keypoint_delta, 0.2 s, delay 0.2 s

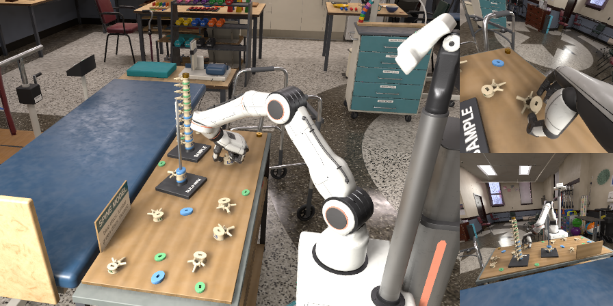R -1 872 1555, -10 94 32, 96 1 27, 35, tips 22 28 163, 22 106 164, 9 62 105, -14 57 94, -30 56 84. Base. Camera 903, 0 48 88, 100 0 0

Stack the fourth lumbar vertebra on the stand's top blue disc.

R500510500507499503492499499t502505492i502494492m500500500r500500500l501499500 B500500500
